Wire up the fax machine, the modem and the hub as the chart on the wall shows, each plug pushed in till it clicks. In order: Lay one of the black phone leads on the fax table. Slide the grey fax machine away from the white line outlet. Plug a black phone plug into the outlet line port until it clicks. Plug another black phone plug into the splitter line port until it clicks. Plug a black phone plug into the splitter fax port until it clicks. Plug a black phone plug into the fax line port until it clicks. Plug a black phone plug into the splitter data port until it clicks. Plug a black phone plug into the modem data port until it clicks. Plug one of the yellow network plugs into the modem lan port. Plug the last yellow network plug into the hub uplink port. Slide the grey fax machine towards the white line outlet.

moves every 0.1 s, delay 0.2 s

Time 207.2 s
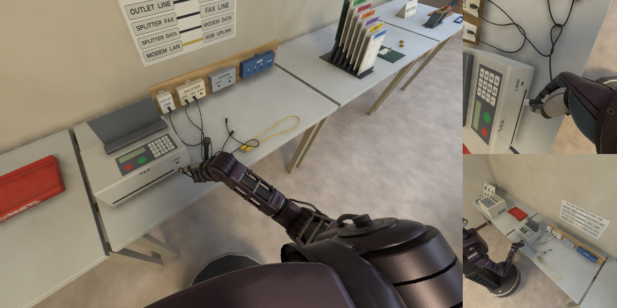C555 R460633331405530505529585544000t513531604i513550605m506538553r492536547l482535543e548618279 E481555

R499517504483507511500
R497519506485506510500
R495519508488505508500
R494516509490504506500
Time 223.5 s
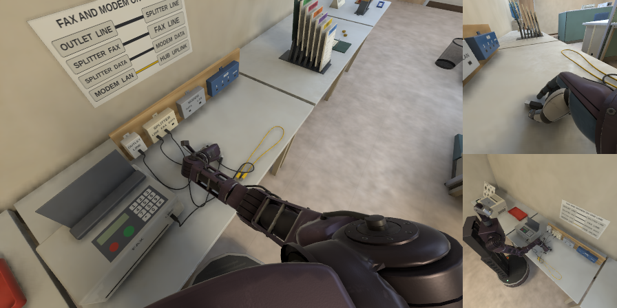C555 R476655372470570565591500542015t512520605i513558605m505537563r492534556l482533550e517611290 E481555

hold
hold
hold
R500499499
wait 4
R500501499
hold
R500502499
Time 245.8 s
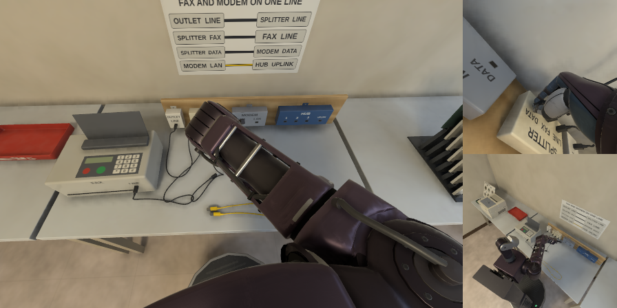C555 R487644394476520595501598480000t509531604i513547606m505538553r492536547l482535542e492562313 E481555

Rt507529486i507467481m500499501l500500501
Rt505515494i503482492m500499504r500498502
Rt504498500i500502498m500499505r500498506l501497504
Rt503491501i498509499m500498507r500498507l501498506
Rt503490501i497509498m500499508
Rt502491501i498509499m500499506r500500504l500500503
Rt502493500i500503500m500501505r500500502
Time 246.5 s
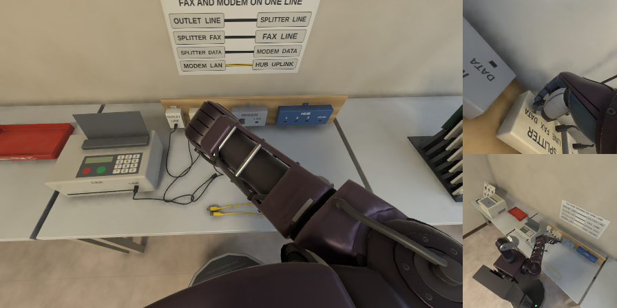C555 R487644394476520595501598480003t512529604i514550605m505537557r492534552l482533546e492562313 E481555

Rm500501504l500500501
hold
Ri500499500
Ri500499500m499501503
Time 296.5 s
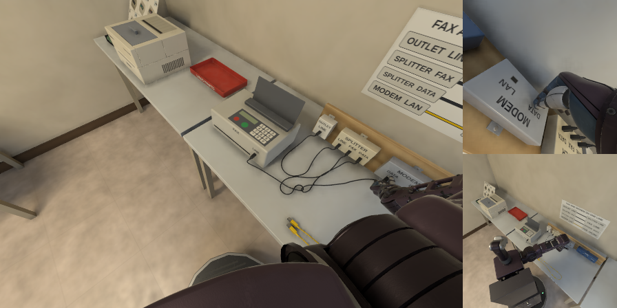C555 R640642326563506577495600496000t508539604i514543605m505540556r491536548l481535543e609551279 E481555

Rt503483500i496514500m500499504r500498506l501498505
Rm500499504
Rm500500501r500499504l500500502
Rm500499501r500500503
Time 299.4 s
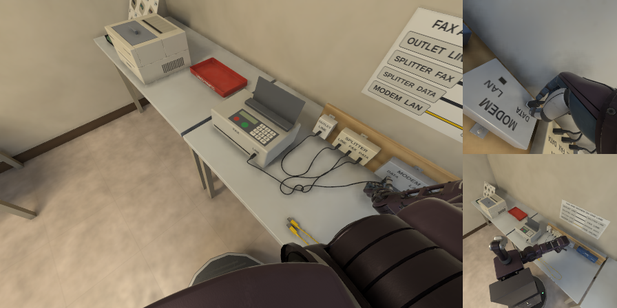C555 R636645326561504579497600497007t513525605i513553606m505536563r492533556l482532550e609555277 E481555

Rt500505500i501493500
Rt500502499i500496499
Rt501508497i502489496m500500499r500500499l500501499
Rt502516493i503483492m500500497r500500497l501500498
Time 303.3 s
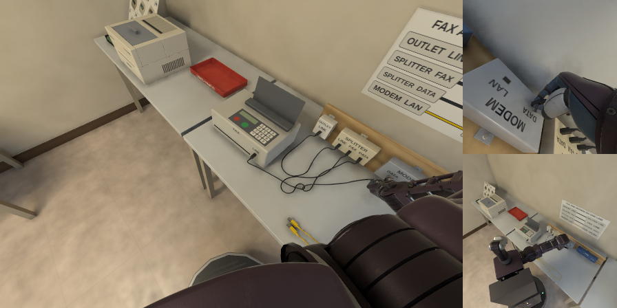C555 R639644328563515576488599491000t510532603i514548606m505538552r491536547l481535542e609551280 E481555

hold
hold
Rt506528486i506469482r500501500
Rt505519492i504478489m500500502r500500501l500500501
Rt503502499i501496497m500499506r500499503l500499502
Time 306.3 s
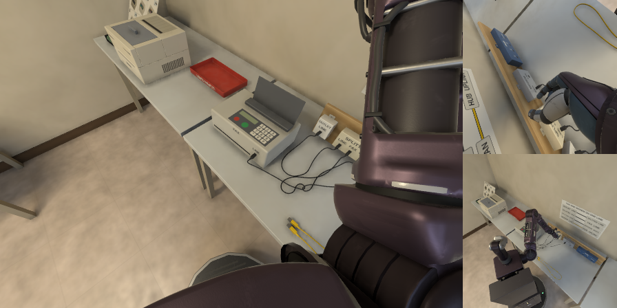C555 R617594331577538550505576435015t513520604i513558605m505536563r491534555l482532550e540508320 E481555

R480448531480504493500e470521497
R482447530481504492500e489503497
R481446531482504492500e500491497
R482450528485503493500e508485499
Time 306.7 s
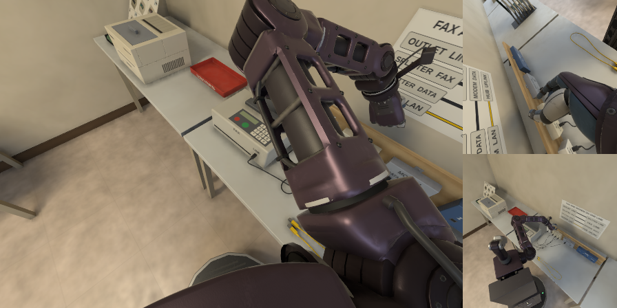C555 R609577343581543539507558419015t513520604i513558605m505536563r491534555l482532550e512527322 E481555

R485458524487503494500e514484500
R491470517490502495500e514489501
R495481510493501497500e512494502
R498491504496501498500e507498501
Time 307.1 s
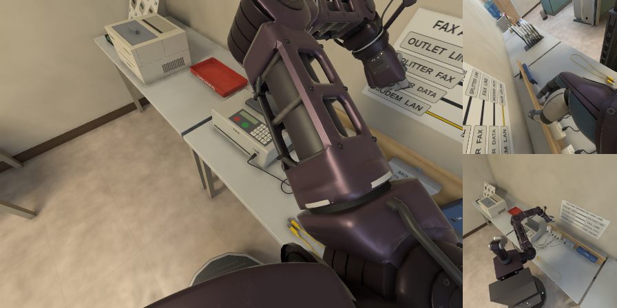C555 R603559353587543526508539408015t513520604i513558605m505536563r491534555l482532550e513522322 E481555

hold
hold
hold
hold
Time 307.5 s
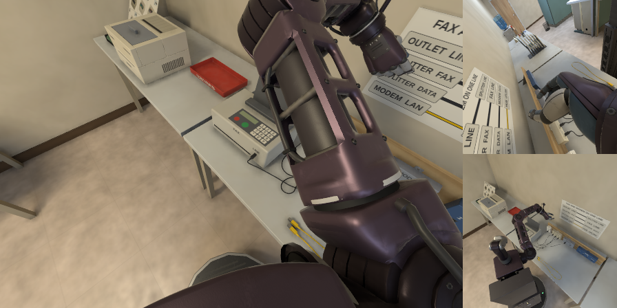C555 R601554356588542521507533406015t513520604i513558605m505536563r491534555l482532550e516520322 E481555

hold
R500499498
R500499497
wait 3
B499500500
B493499500
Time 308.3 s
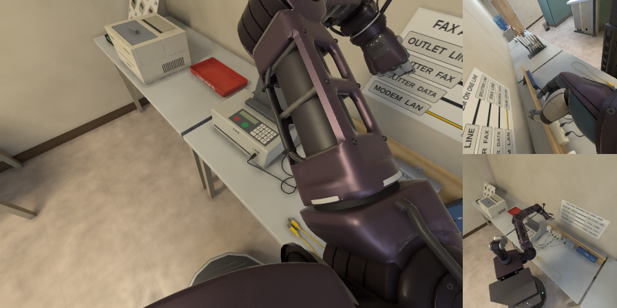C555 R602554356588542521507533406015t513520604i513558605m505536563r491534555l482532550e516520322 E481555

B482497500
B469495500
B458493500
B448492501
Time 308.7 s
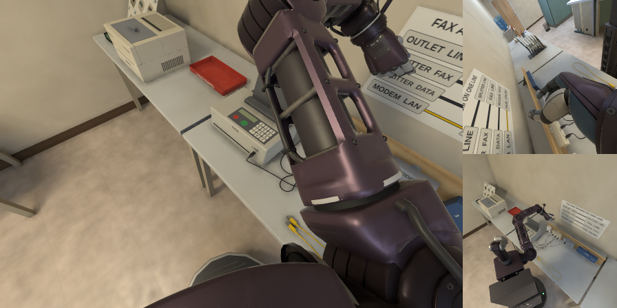C555 R602554355589541521507532406015t513520604i513558605m505536563r491534555l482532550e516520322 E481555

B440491501
B436490501
B434489501
B434489501
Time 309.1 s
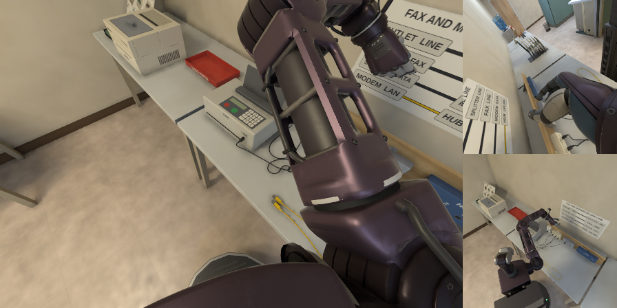C555 R602553356588542521507533406015t513520604i513558605m505536563r491534555l482532550e514520324 E481555

B436490501
B439491501
B447492501
B457493501
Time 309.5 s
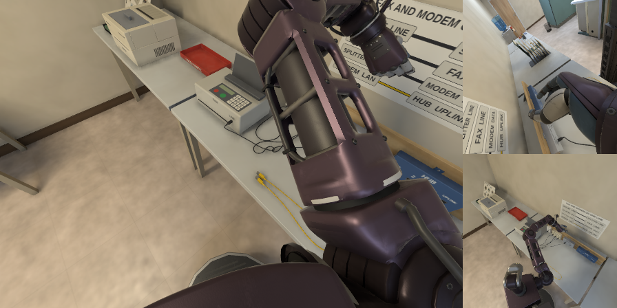C555 R602554356588542521507533406015t513520604i513558605m505536563r491534555l482532550e514520325 E481555

B468495500
B479497500
hold
hold
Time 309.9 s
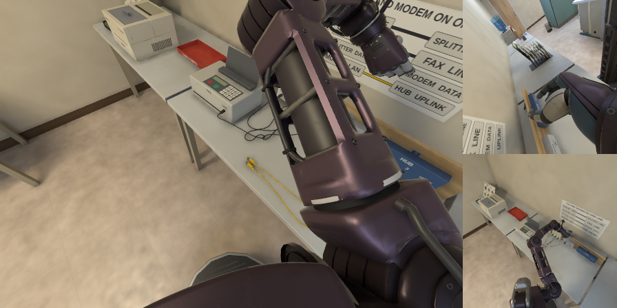C555 R602553356588542521507533406015t513520604i513558605m505536563r491534555l482532550e515520323 E481555

hold
hold
hold
hold
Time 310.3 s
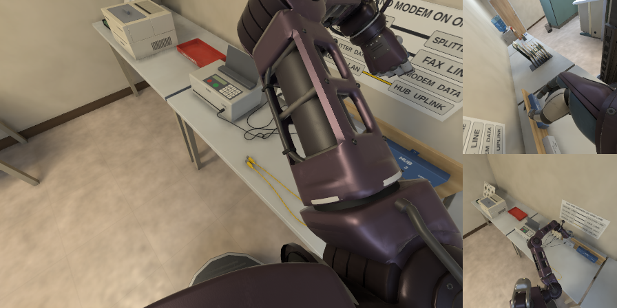C555 R602554356588541521507533406015t513520604i513558605m505536563r491534555l482532550e516520321 E481555

hold
hold
hold
R501500498500500499500
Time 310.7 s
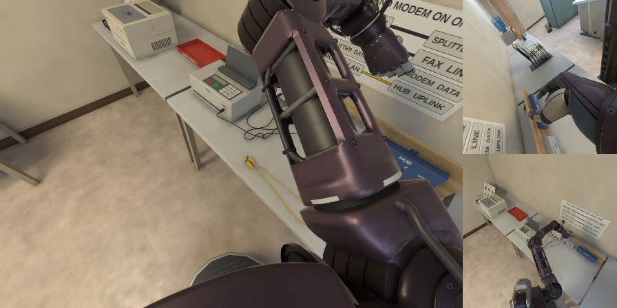C555 R602554356588542521507533406015t513520604i513558605m505536563r491534555l482532550e516520322 E481555

R505501496500501497500
R511502493500502494500
R517503491500503490500
R522504488500503487500
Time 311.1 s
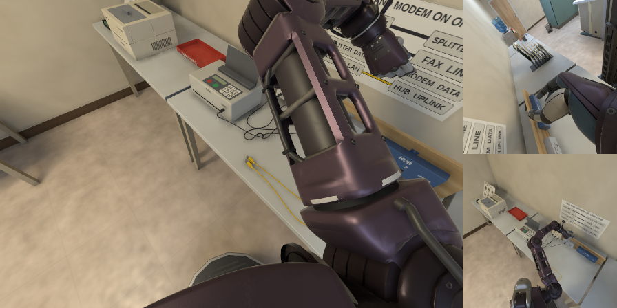C555 R603554356589540521507533406015t513520604i513558605m505536563r491534555l482532550e516521322 E481555

R526503485500502483500
R530501482501502480500
R532497481501501477500
R533493479500500474500
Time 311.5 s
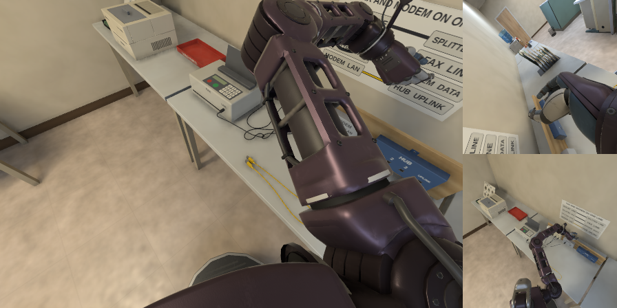C555 R611555352595526518509531405015t513520604i513558605m505536563r491534555l482532550e517528325 E481555

R532489479499498472500
R529483480498495469500
R524477483498491468500
R517472488497487468500
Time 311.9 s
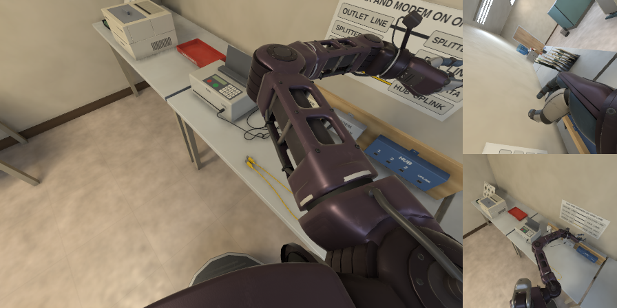C555 R625551344598490518520526405015t513520604i513558605m505536563r491534555l482532550e519544327 E481555

R509469494495483468500
R500467501493480468500
R490469509491476470500
R479473517488473473500
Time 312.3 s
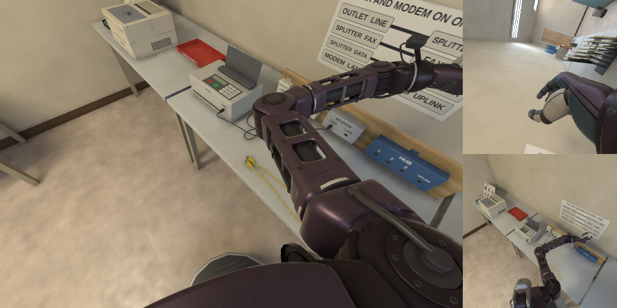C555 R630541341585458532540511409015t513520604i513558605m505536563r491534555l482532550e524567325 E481555

R468481524486470477500
R458491531483468480500
R450504534481468485500
R443518536478467489500e530548447
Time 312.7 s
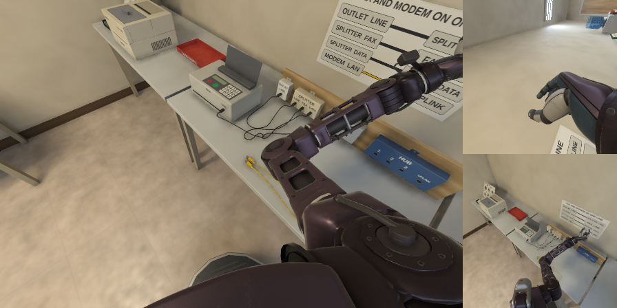C555 R621530350545440567570477432015t513520604i513558605m505536563r491534555l482532550e532591315 E481555

R439531534475469493500e531542443
R437545529473470497500e535537439
R436558522471473500500e535530437
R438568514470475503500e534523437
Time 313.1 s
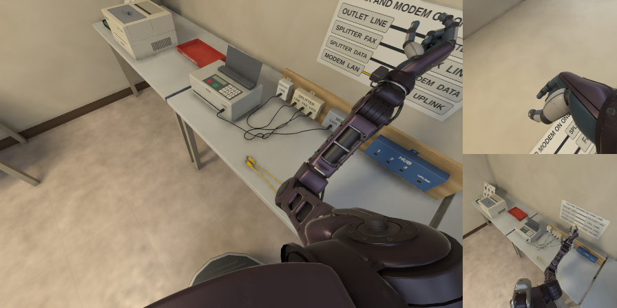C555 R599538364506460592585453475015t513520604i513558605m505536563r491534555l482532550e541609296 E481555

R441574504470479505500e534515438
R446577494470482507500e533509440
R452579485470486508500e532503442
R458577477471489508500e530498446
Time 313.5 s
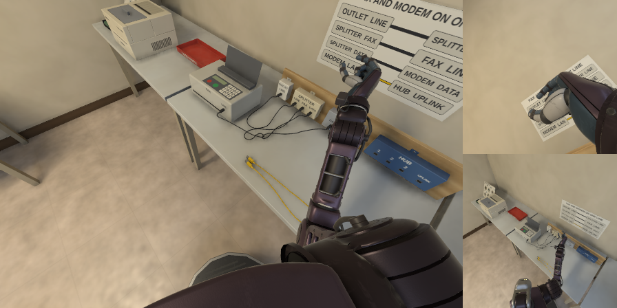C555 R578561369480492598588455514015t513520604i513558605m505536563r491534555l482532550e552619274 E481555

R464572470473492508500e528494451
R469567465474494507500e525491455
R474560463476496507500e522489461
R479552463478498506500e520488466
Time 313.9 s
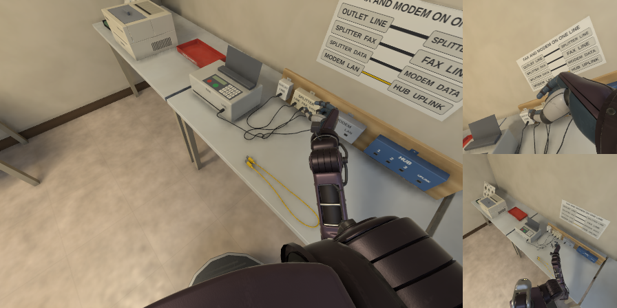C555 R562591362465523591588475540015t513520604i513558605m505536563r491534555l482532550e562619253 E481555

R483543465481499505500e517489472
R488534469485499504500e514490477
R491526474488500503500e512491482
R493518481491500502500e509493488
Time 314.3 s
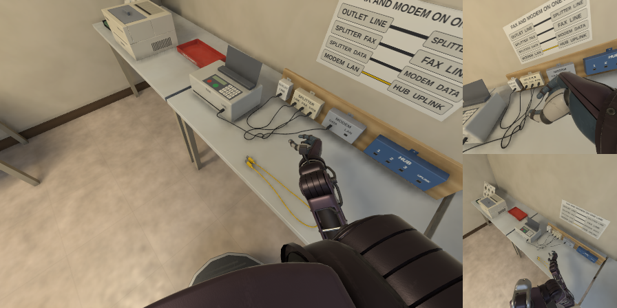C555 R553614346459546579588497547015t513520604i513558605m505536563r491534555l482532550e569616240 E481555

R495511488494500501500e506495493
R497505495e503497497
hold
hold
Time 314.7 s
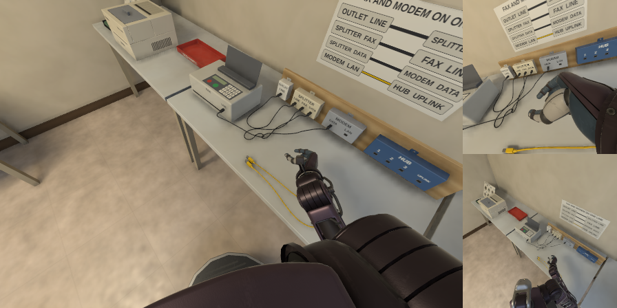C555 R550620339458553573588505547015t513520604i513558605m505536563r491534555l482532550e572613234 E481555

R499500500
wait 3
R498500501
R498500502
hold
hold
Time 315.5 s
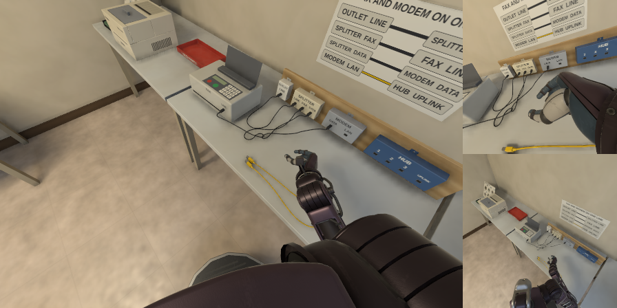C555 R550621339458553573588505547015t513520604i513558605m505536563r491534555l482532550e572613234 E481555

hold
R495504502499499499500
R490509504498497498500
R482517507497494496500
R476523510495492495500
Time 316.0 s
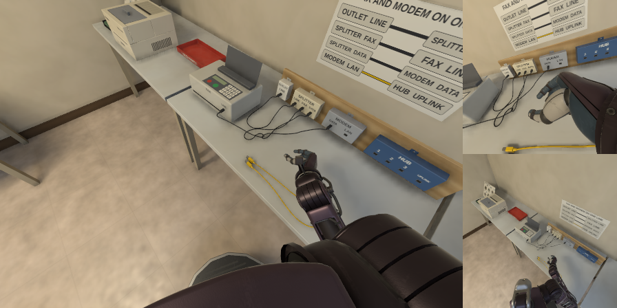C555 R550621339458554573588505547015t513520604i513558605m505536563r491534555l482532550e572613235 E481555

R468531513494489493500
R464535515493488492500e495507526
R466535514493489492500
R473530512495491494500
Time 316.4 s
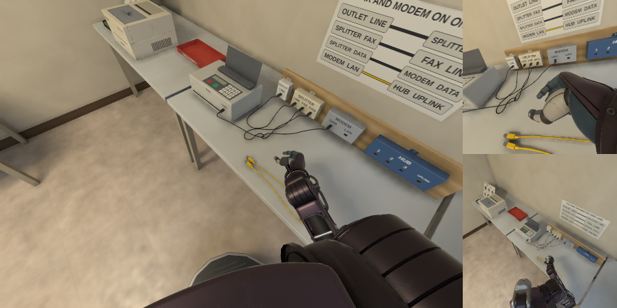C555 R542629343454560566583503555015t513520604i513558605m505536563r491534555l482532550e569615240 E481555

R480524508496494496500
R485519506498496498500
R491512504498498499500
R495508503499499499500
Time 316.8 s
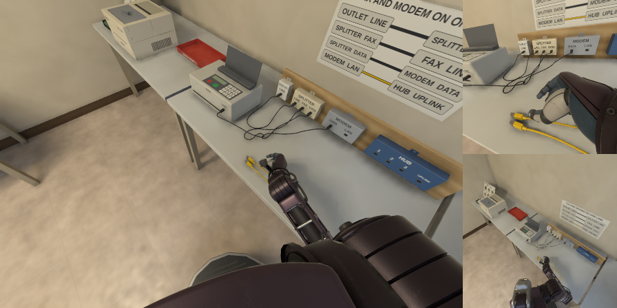C555 R531642347452568555576500565015t513520604i513558605m505536563r491534555l482532550e566618247 E481555

R497504502
R498503501
hold
hold
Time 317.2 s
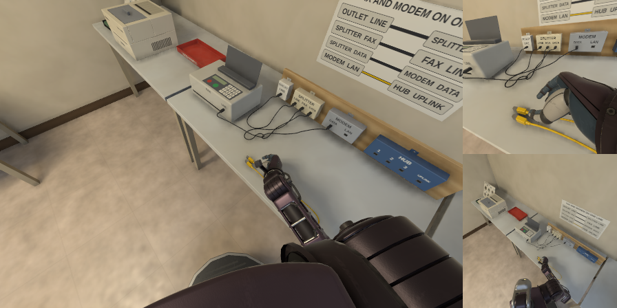C555 R529645348452570554575500566015t513520604i513558605m505536563r491534555l482532550e564619249 E481555

hold
R501503501500499500500
R502508503
R503514505
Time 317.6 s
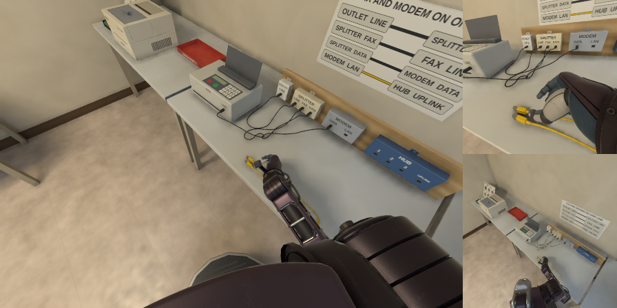C555 R528646348452570554575500566015t513520604i513558605m505536563r491534555l482532550e564619249 E481555

R502519505
R501519503e497501502
R500516501e498501501
R500511501e499501501
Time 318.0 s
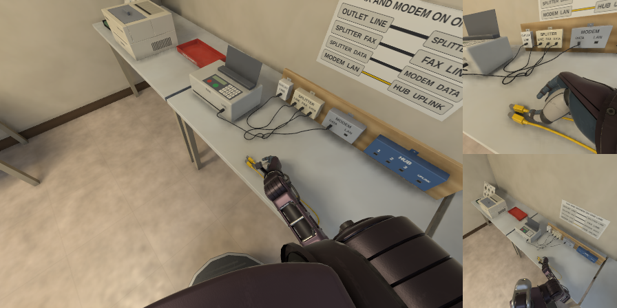C555 R530651350452570553574500567015t513520604i513558605m505536563r491534555l482532550e563619250 E481555

R500508500e498501500
R499506500
hold
R497501499
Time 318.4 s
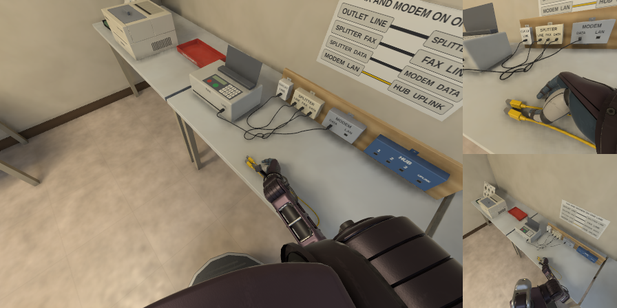C555 R530656350452570553574500567015t513520604i513558605m505536563r491534555l482532550e563619250 E481555

R495500498
R493500498
R492500498
R491500500
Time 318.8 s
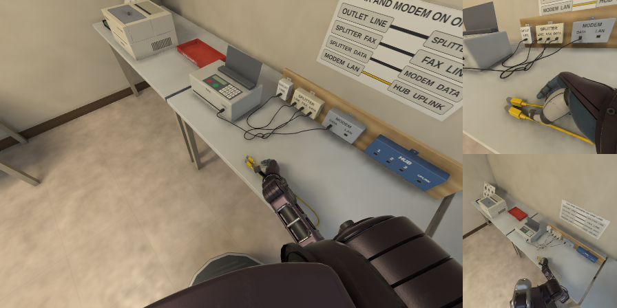C555 R529656350452570553574500567015t513520604i513558605m505536563r491534555l482532550e562619250 E481555

R491500502
R491500505
R491500507
R491500509
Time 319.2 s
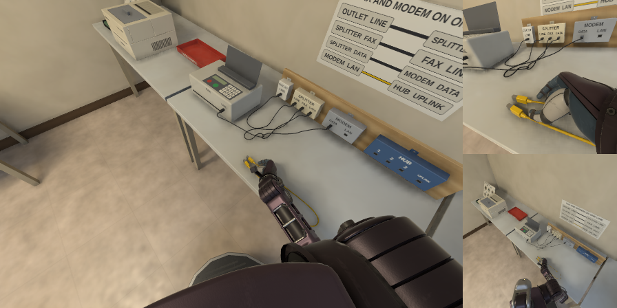C555 R526656350452570553574500567015t513520604i513558605m505536563r491534555l482532550e559620250 E481555

R492500510
R494500509
R496500508
R496500506
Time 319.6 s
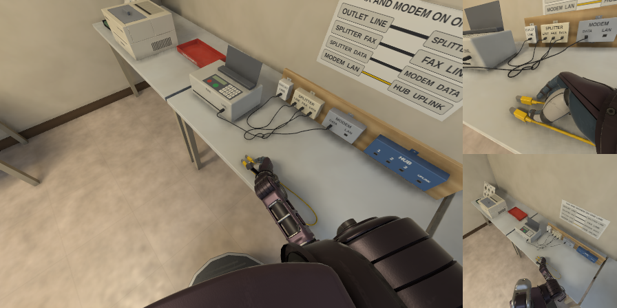C555 R523657353452570553574500567015t513520604i513558605m505536563r491534555l482532550e556621253 E481555

R496500504
hold
R498500501
hold
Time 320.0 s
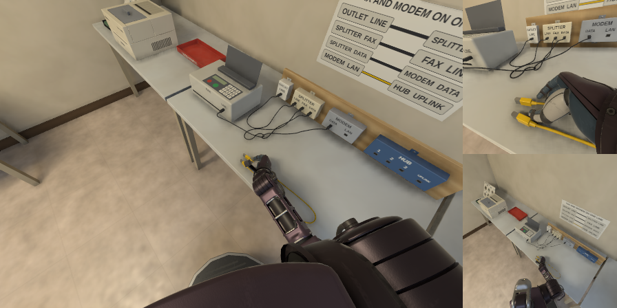C555 R522657356452570553574500567015t513520604i513558605m505536563r491534555l482532550e555621255 E481555

hold
hold
Rl501501501
hold
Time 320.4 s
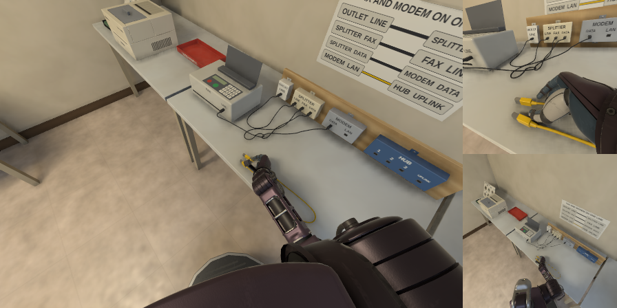C555 R522657356452570553574500567015t513520604i513558605m505536563r491534555l482532550e555621256 E481555

R500499500t500504499i500497499
R501499501t501513497i501488497m500500498r500500498l500500498
R501499503t500505499i500496499m500500499r500500499l500500499
R498499505500498500500t501513496i502488496m500500498r500500498l500500498
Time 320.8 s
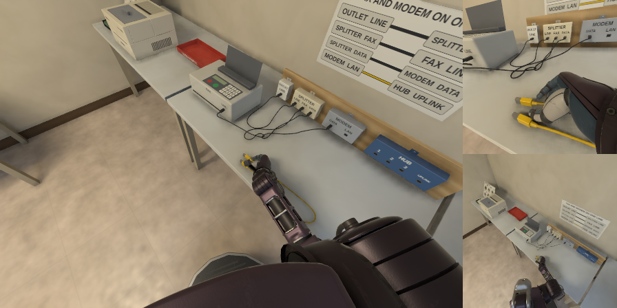C555 R522656356452570553574500567012t513522604i513556605m505536563r491534556l482533550e555621256 E481555

R496499506500497500500t499494502i499505502m500500501r500500501l500500501
R494500506500496500500
R493501506501496500500e505498510
R493501506501496500500e505497510
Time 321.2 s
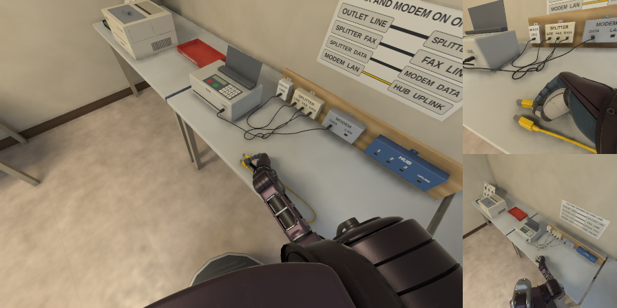C555 R521656358451570552573500569002t513529603i514551604m505536561r491533555l482533549e555621257 E481555

R495500505500497500500e504498508
R497500503i500501500
R498500501500499500500
hold
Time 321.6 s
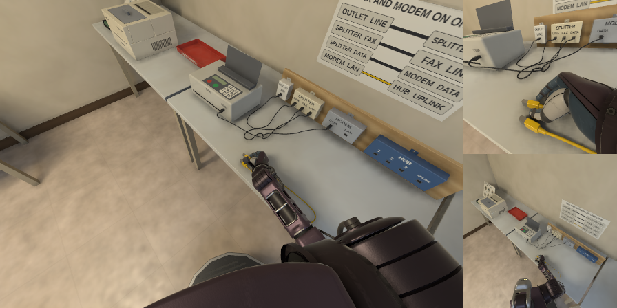C555 R519657360448569550569500572011t512523605i513555605m505536562r491534555l482533550e557620261 E481555

hold
R499500499
R499501499
hold
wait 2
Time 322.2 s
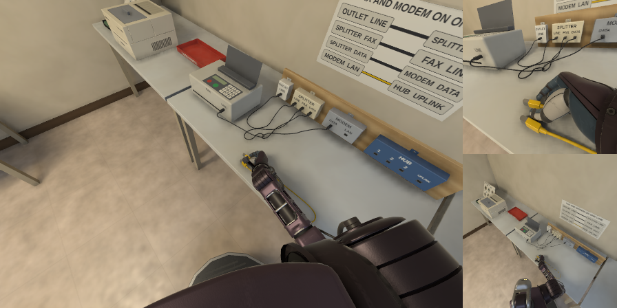C555 R519657360448569550569500572011t512522605i513556605m505536562r491534555l482533550e557620261 E481555

Rt500506500i500495500
hold
Rt499506500i500495500
Rt499506500i500495500
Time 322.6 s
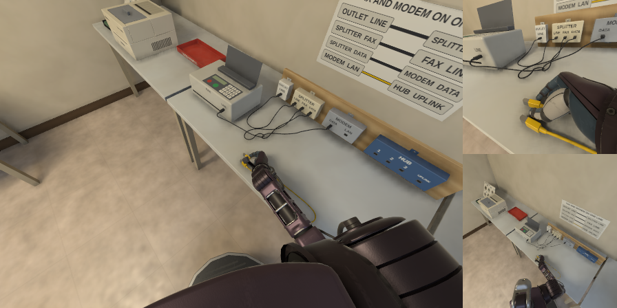C555 R519657360448569550569500572008t513525605i513554606m505536562r491534555l482533550e557621261 E481555

Rt499505500i500495500
Rt500506500i501494500
Rt500507498i501493498
Rt501515495i503485495m500500498r500501498l500500498
